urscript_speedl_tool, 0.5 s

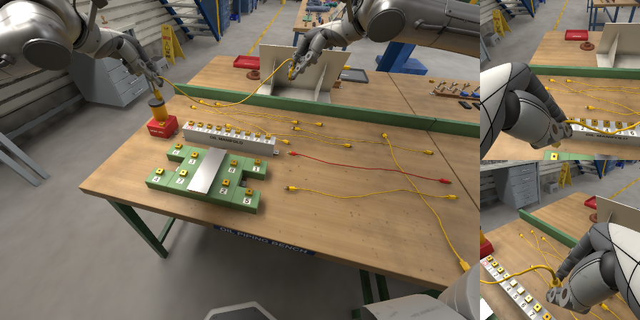R 149 208 537, -50 86 -8, -15 1 99, 2, tips 16 37 135, 18 62 136, 7 49 68, -11 47 60. L -210 209 482, 51 86 7, 15 -1 -99, 0, tips 17 -43 135, 18 -53 135, 7 -48 68, -11 -47 60. Base. Head -9 46. Camera 538, 0 72 69, 100 -1 0

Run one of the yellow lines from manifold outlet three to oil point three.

speedl(in_tool([-0.004, -0.004, -0.004, -0.01, 0.01, -0.01]), a=5) # right
rq_move(255) # right
set_thumb([0.000, 0.000, 0.000]) # right
set_index([0.000, 0.000, 0.000]) # right
set_middle([0.000, 0.000, 0.000]) # right
set_ring([0.000, 0.000, 0.000]) # right
speedl(in_tool([0.006, 0.004, 0.001, 0.00, 0.00, 0.00]), a=5) # left
rq_move(255) # left
set_thumb([0.000, 0.000, 0.000]) # left
set_index([0.000, 0.000, 0.000]) # left
set_middle([0.000, 0.000, 0.000]) # left
set_ring([0.000, 0.000, 0.000]) # left
set_base([-0.182, -0.124, -0.299])
set_head([0.00, 0.00])
